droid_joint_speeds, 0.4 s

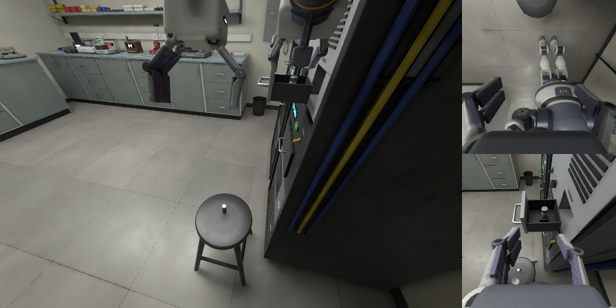R joints 153 11 69 85 -89 -71 76, 526 -23 1143, 78 -4 -63, -5 -100 1, 68. L joints 159 14 42 70 -18 -109 35, 342 138 1096, -39 0 -92, 0 -100 0, 120. Torso joints 424. Camera 109 20 1201, 75 18 -64, 24 -97 0

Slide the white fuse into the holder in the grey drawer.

done
